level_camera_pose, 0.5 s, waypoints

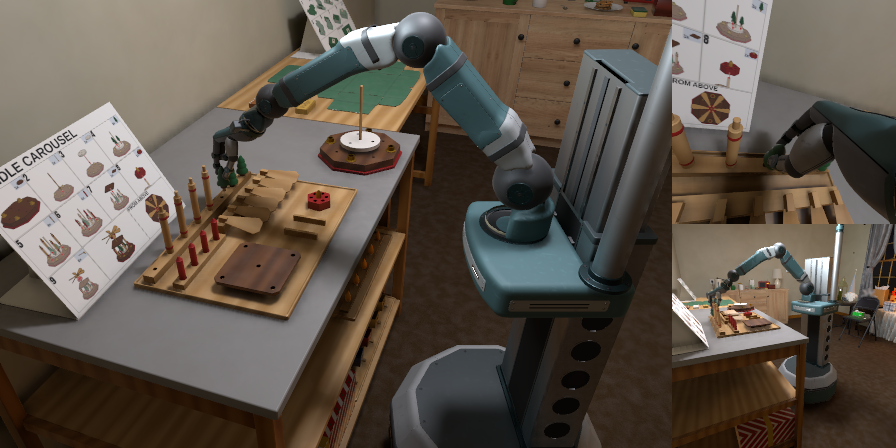R -282 628 1164, -24 94 -22, -71 -2 70, 6, tips 15 30 124, 16 59 126, 7 44 67. Base. Camera 1486, 0 56 83, 100 1 0
R429657541476594478429498570006t500500500i500500500m500500500 B500500500

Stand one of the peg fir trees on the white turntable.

R455650545474595480435498576000t501512497i502488496m500500497
